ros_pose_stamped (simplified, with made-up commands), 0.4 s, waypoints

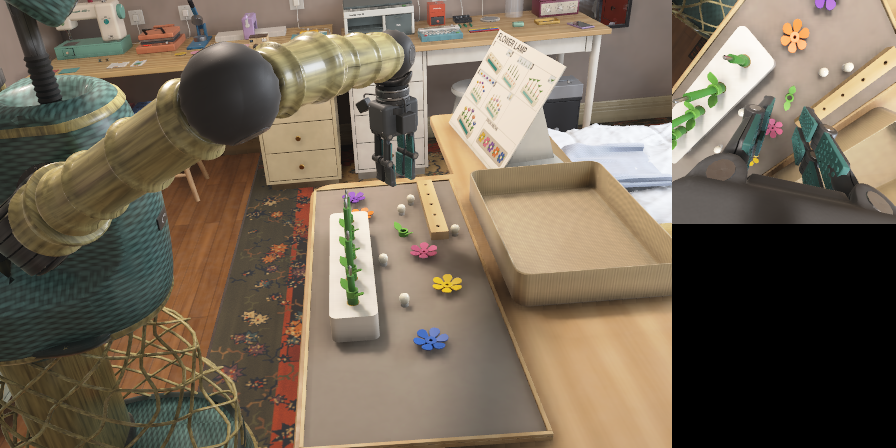R 689 -1 163, -1 0 -100, 85 53 0, 35. Base. Camera 616 -1110 673, -4 87 -49, 100 0 -9
pose: {position: {x: 0.6889, y: -0.0006, z: 0.1631}, orientation: {x: -0.486, y: -0.874, z: 0.001, w: 0.003}}
gripper: {position: 0.0352}
base: {forward: 0.0000, left: 0.0000, turn_left: 0.000}

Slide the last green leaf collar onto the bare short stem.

pose: {position: {x: 0.6998, y: 0.0066, z: 0.0639}, orientation: {x: -0.494, y: -0.870, z: -0.001, w: -0.002}}
base: {forward: 0.0001, left: 0.0000, turn_left: 0.001}
